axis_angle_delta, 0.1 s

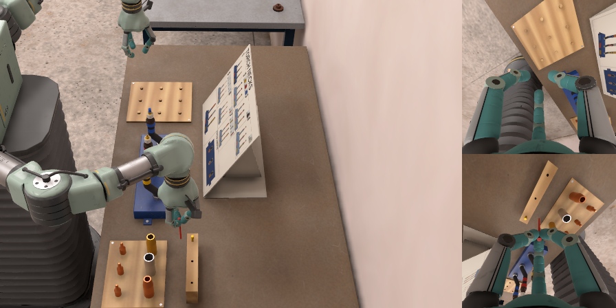R 568 -318 202, 1 0 -100, -100 0 -1, 3, tips 0 -8 146, 8 4 146, -9 5 146. L 413 328 245, 0 0 -100, 100 0 0, 35, tips 0 26 146, 22 -13 146, -22 -13 146. Base. Camera 627 -1221 1375, 5 69 -72, 100 -3 3

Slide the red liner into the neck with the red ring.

right position: -1.9 5.8 2.7; rotation: 0.52 0.85 0.06 0.3; gripper: 0.0; thumb: 0.0 1.3 -0.7; index: -1.7 -0.9 -1.2; middle: 1.7 -0.9 -1.1
left position: 0.0 0.0 0.0; gripper: 3.5; thumb: 0.0 -0.1 0.0; index: 0.0 0.1 -0.1; middle: 0.0 0.1 0.0
base: 0.0 0.0 0.0
